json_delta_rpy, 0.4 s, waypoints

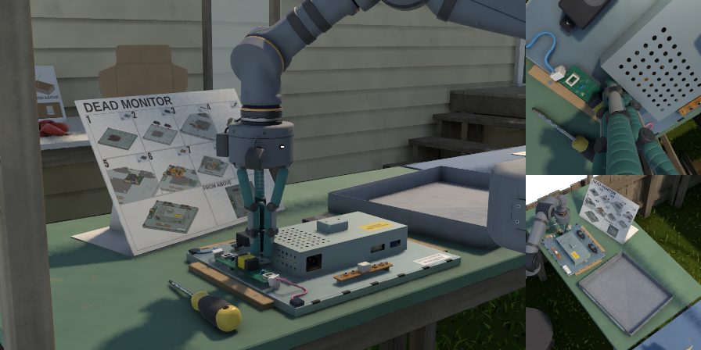R 538 189 47, 0 0 -100, 1 -100 0, 8. Base. Camera -251 756 362, 79 -57 -20, -59 -81 0

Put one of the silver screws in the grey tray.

{"arm": {"position": {"x": -5.3, "y": -30.7, "z": 64.8}, "rotation": {"roll": -0.3, "pitch": -1.2, "yaw": 1.0}, "grip": 0.00}}
